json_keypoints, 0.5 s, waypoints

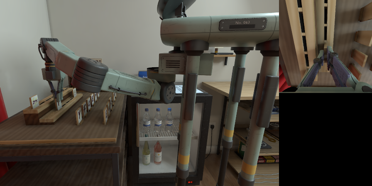R 718 110 975, 0 0 -100, -96 -29 0, 7. Base. Camera 143 730 1200, 24 -94 -26, -97 -25 0
{"arm": {"points": [717.8, 109.7, 1095.0, 730.5, 114.0, 975.0, 704.7, 106.0, 975.0]}, "base": [0.0, 0.0, 0.000]}

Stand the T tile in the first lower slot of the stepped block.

{"arm": {"points": [718.5, 108.8, 1084.1, 737.2, 115.1, 964.1, 698.9, 103.3, 964.2]}, "base": [-0.2, -0.1, 0.000]}
